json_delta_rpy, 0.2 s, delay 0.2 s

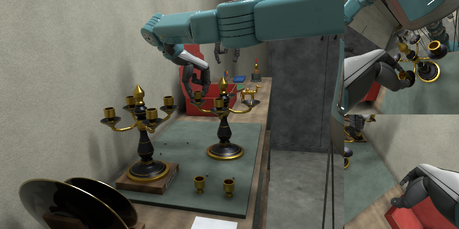R 471 -302 263, 0 0 -100, 95 32 0, 28, tips 15 17 124, 15 76 125, 6 44 74. L 514 -14 201, 0 0 -100, 75 66 0, 11, tips 15 -29 124, 15 -64 125, 6 -45 63. Camera 288 810 408, 34 -89 -30, -94 -33 -8

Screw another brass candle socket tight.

{"left": {"position": {"x": 0.8, "y": 0.2, "z": -1.5}, "rotation": {"roll": 0.0, "pitch": 0.1, "yaw": 4.9}, "grip": 0.12, "thumb": {"thumb_x": -0.1, "thumb_y": 6.1, "thumb_z": 1.4}, "index": {"index_x": -1.0, "index_y": -6.0, "index_z": 1.1}}}
